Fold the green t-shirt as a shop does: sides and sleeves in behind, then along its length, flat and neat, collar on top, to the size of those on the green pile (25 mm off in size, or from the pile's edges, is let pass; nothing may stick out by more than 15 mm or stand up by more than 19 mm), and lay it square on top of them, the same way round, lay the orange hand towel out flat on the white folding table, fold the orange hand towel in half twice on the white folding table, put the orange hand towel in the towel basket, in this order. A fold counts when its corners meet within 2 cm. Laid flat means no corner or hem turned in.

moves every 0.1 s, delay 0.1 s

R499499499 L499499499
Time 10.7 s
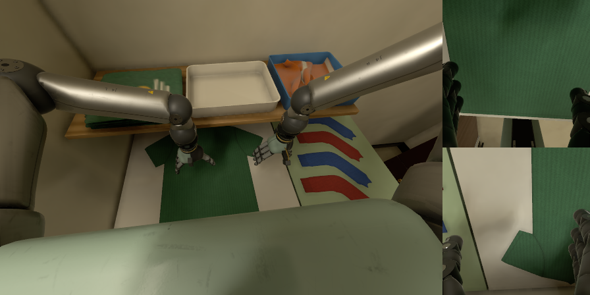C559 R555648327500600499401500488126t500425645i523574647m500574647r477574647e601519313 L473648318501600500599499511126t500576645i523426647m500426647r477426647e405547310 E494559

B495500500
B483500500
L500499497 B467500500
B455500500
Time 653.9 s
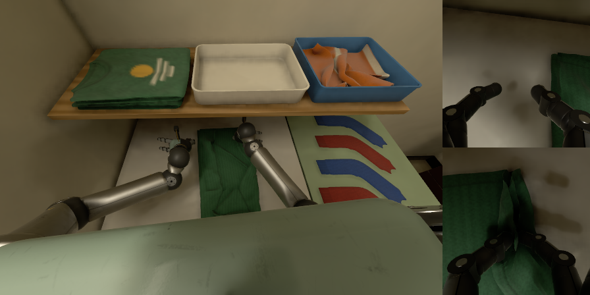C559 R528677372505588547600493502002t500488646i523603629m500508648r477603629e568632266 L451658356481564574598507519034t500527645i523397629m500475646r477398629e394615264 E494559

Rt500507497m500489495
Rt500520490i500497502m500470482r500497503
Rt500531481i500494505m500456466r500494505
Rt500535477i500494505m500453459r500494505
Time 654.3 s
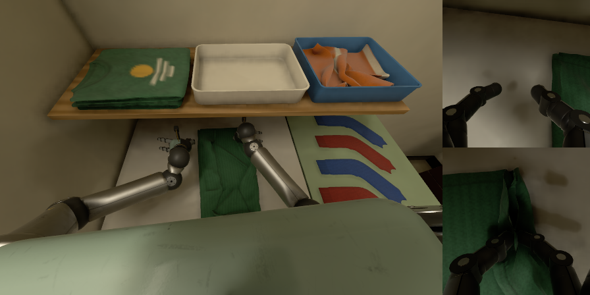C559 R529677372506588547600492502000t500489646i523600632m500506648r477600631e569632267 L451658356481564574598507519034t500527645i523397629m500475646r477398629e394615264 E494559

Ri500494505m500453460r500494505
R500498500501500500500i500494505r500494505
R499495500i500493505r500494505
R499493501501500500500i500493505r500494504
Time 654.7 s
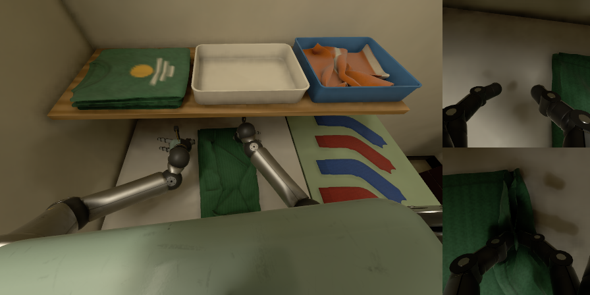C559 R529677372506588547600492502000t500490645i523594636m500506647r477594636e569632267 L451658356481564574598507519034t500527645i523397629m500475646r477398629e394615264 E494559

R498492501502500500500r500496503
R498491500i500495503r500497502
R498490500502500499500i500497502r500496502
R498491501r500498501
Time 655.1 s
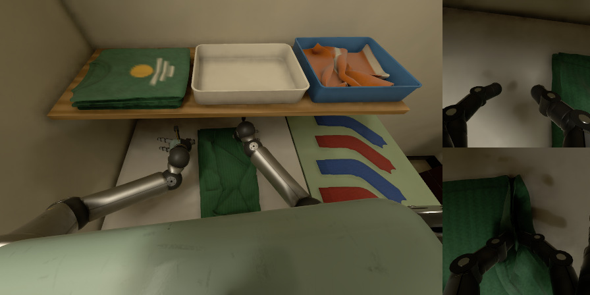C559 R528674373506587549600492502000t500490645i523587641m500506647r477589640e570631268 L451658356481564574598507519034t500527645i523397629m500475646r477398629e394615264 E494559

R499493501501500500500i500498501r500498501
R499495500i500499500r500496502
hold
Ri500498501
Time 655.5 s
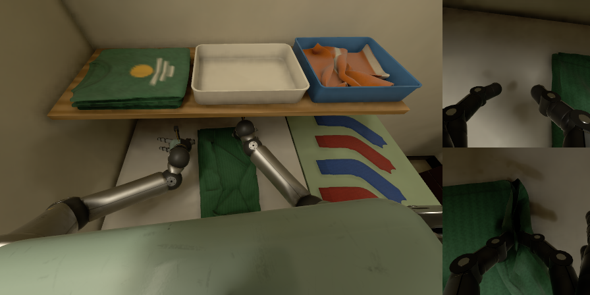C559 R527671373507586550600491502000t500490645i523585642m500506647r477585642e572631269 L451658356481564574598507519034t500527645i523397629m500475646r477398629e394615264 E494559

Ri500496502r500497502
Rr500497501
hold
Ri500498501r500499500
R499498499501500500500i500498501r500497501
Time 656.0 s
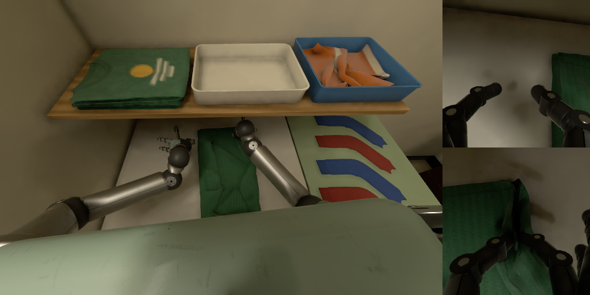C559 R527671373507586550600491502000t500490645i523581644m500506647r477580644e572631269 L451658356481564574598507519034t500527645i523397629m500475646r477398629e394615264 E494559

R497495501
R494491503501501500500
R491490505502501500500i500499500
R490491506502501500500
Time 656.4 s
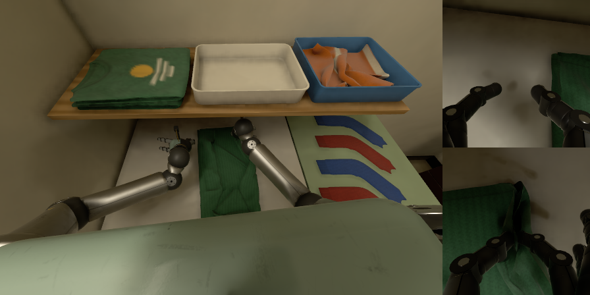C559 R525669375507585552600491501000t500490645i523580645m500506647r477578645e572630272 L451658356481564574598507519034t500527645i523397629m500475646r477398629e394615264 E494559

R489491507502501500500i500499500
R488492507502502500500i500499500
R488494509502502500500
R488496509502502500500
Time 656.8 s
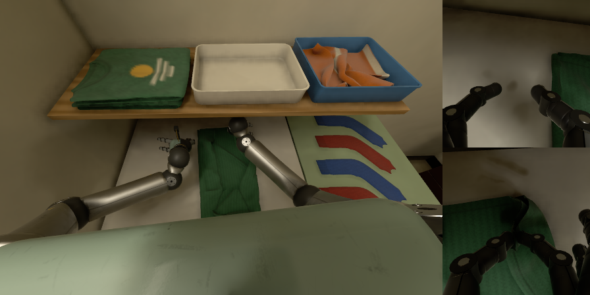C559 R520666378509584554600491498000t500490645i523578645m500506647r477578645e570627279 L451658356481564574598507519034t500527645i523397629m500475646r477398629e394615264 E494559

R489497509501502500500
R490497510501502499500
R491498509502502499500
R492498508502502499500
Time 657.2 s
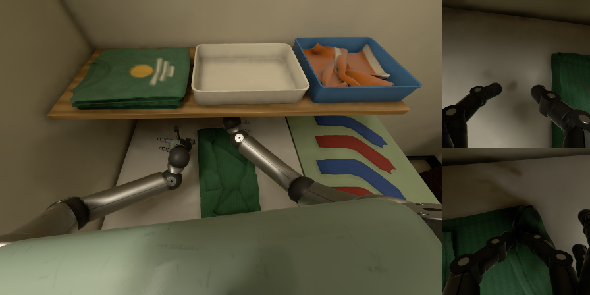C559 R515665383511583555599490495000t500490645i523578645m500506647r477578645e567625284 L451658356481564574598507519034t500527645i523397629m500475646r477398629e394615264 E494559

R495498505
hold
hold
hold
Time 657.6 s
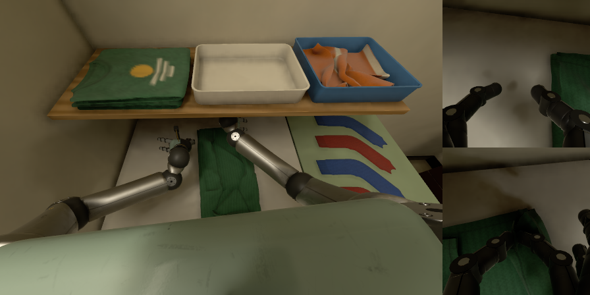C559 R514665384512582556599489494000t500490645i523578645m500506647r477578645e566624286 L451658356481564574598507519034t500527645i523397629m500475646r477398629e394615264 E494559

hold
hold
R497500503
R493500507
R491500509
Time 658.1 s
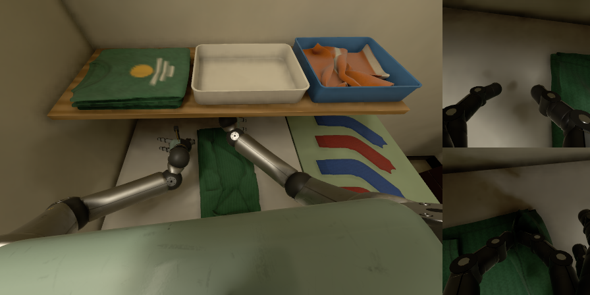C559 R512665386512582556599489494000t500490645i523578645m500506647r477578645e564624287 L451658356481564574598507519034t500527645i523397629m500475646r477398629e394615264 E494559

R491502510500500499500
R492502511499500499500
R492503511499500499500
R493503511499500499500
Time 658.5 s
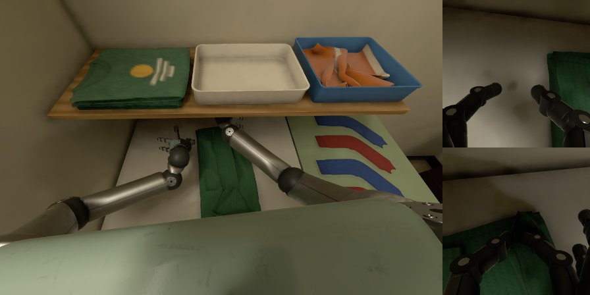C559 R509666391513583555599488494000t500490645i523578645m500506647r477578645e558622291 L451658356481564574598507519034t500527645i523397629m500475646r477398629e394615264 E494559

R494505510498500499500
R495505510
R495505508499500500500e489494508
R498503504
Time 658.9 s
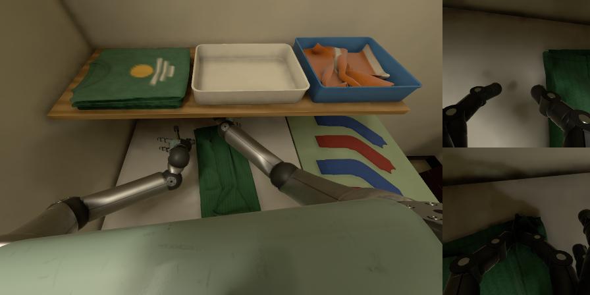C559 R506669395514584553599487494000t500490645i523578645m500506647r477578645e553620293 L451658356481564574598507519034t500527645i523397629m500475646r477398629e394615264 E494559

R500500501500500500500
hold
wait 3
R502499499
hold
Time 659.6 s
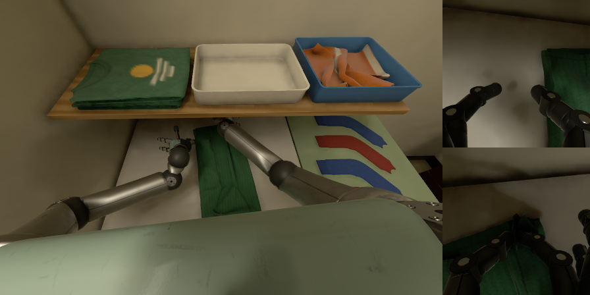C559 R506670396515584552599486494000t500490645i523578645m500506647r477578645e552619294 L451658356481564574598507519034t500527645i523397629m500475646r477398629e394615264 E494559

hold
hold
hold
R501502499499502499500
R501504500499504499500
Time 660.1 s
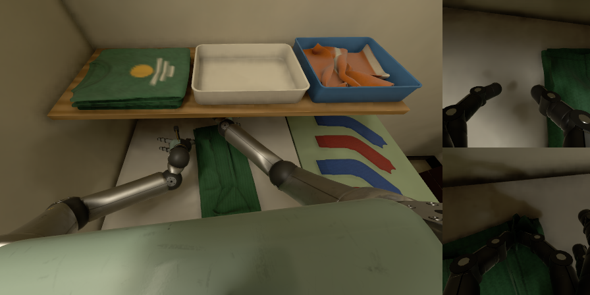C559 R506670396515584552599486494000t500490645i523578645m500506647r477578645e551619295 L451658356481564574598507519034t500527645i523397629m500475646r477398629e394615264 E494559

R501506501499506499500
R501507501498506499500
R500506501498506499500
R499506501499506499500
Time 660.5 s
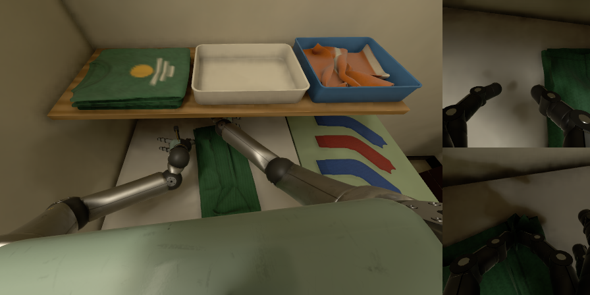C559 R507673397521585548598484486000t500490645i523578645m500506647r477578645e547616297 L451658356481564574598507519034t500527645i523397629m500475646r477398629e394615264 E494559

R499506501499506499500
R499505501499505499500
R500503500
hold
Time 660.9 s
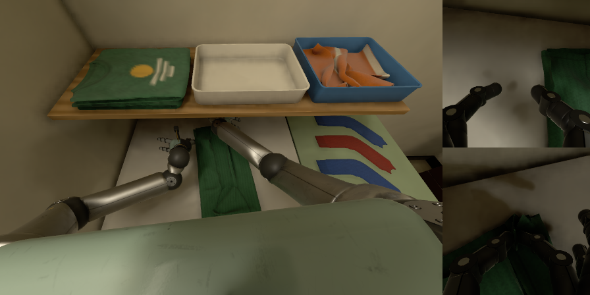C559 R506676397525585545596483479000t500490645i523578645m500506647r477578645e543614299 L451658356481564574598507519034t500527645i523397629m500475646r477398629e394615264 E494559

hold
hold
R499499499500500501500t500530481i500502499m500457466r500502499
R498499500501500502500t500513492i500511495m500478485r500511494
R496500501501500503500t500492498i500518490m500507497r500518490
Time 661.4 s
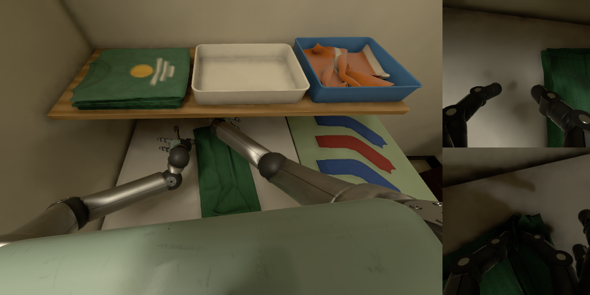C559 R506676397525586545596483479000t500490645i523578645m500506647r477578645e542614299 L451658356481564574598507519034t500527645i523397629m500475646r477398629e394615264 E494559

R494501502501500504500t500484500i500518489m500518499r500518489
R490501503501500505500t500481501i500515488m500521500r500513491
R488500504501500505500t500485501m500518501r500510492
R485499505t500493500m500507500
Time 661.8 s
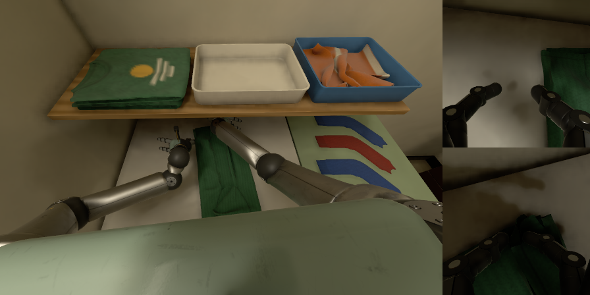C559 R503677398521586546597489478022t500479645i523597634m500519646r477596634e540614298 L451658356481564574598507519034t500527645i523397629m500475646r477398629e394615264 E494559

R486499505t500499500i500503498m500501500
R486498504i500501500m500498500
R489496503
R493491501501498500500i500499501
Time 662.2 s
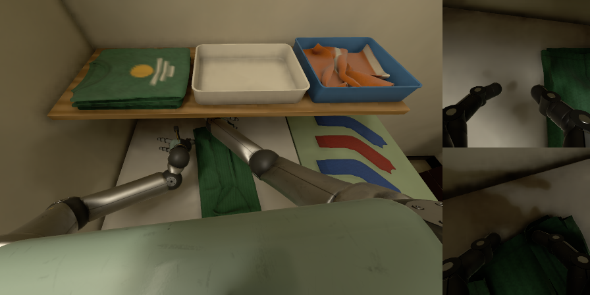C559 R496677401518587547597491478036t500473645i523603628m500526646r477603629e534610300 L451658356481564574598507519034t500527645i523397629m500475646r477398629e395615264 E494559

R498487499500496500500
R502486497500495501500
R505487496500495501500
R506488495500494500500
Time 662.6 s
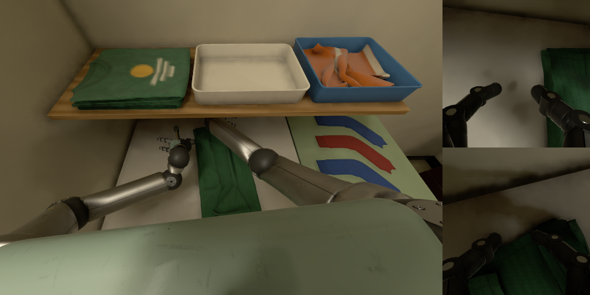C559 R494672401515586548598492484034t500473645i523602630m500525646r477603629e537612300 L451658356481564574598507519034t500527645i523397629m500475646r477398629e395615264 E494559

R507487495500494501500
R508489494500493501500
R510490494500493501500
R511492494500492501500
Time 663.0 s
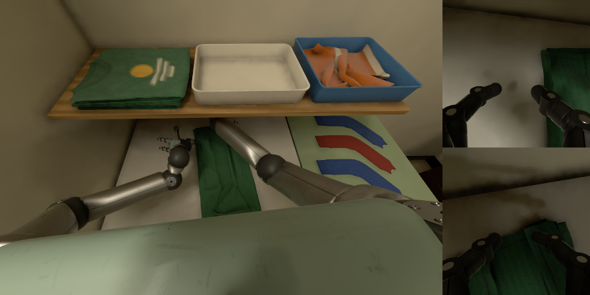C559 R497667399511587549599492492034t500473645i523602630m500525646r477603629e542615297 L451658356481564574598507519034t500527645i523397629m500475646r477398629e395615264 E494559

R512494495500492501500
R512497495500493501500
R514498495499493501500
R514499495499493502500
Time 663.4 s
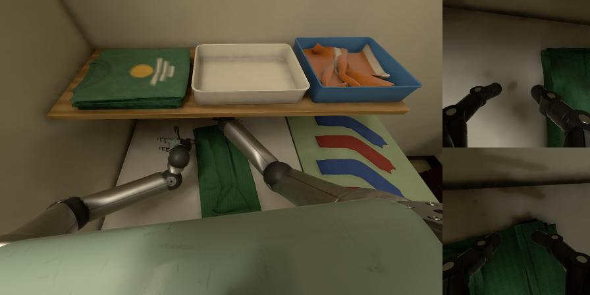C559 R501665397504587550600494504034t500473645i523602630m500525646r477603629e547620293 L451658356481564574598507519034t500527645i523397629m500475646r477398629e394615264 E494559

R514499495499494502500
R514500495499494501500e507506492
R513499497500495501500
R509499498500497501500
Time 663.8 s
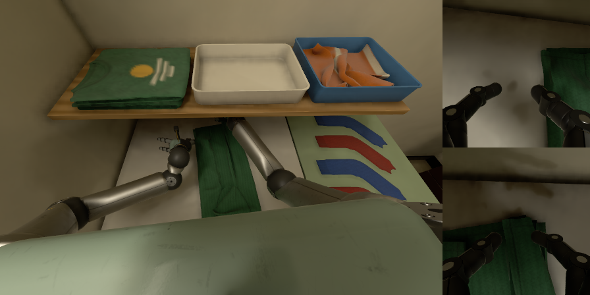C559 R507665396497587548599496514034t500473645i523602630m500525646r477603629e551623288 L451658356481564574598507519034t500527645i523397629m500475646r477398629e394615264 E494559

hold
hold
hold
R501500500500499500500 L506501508497503500500
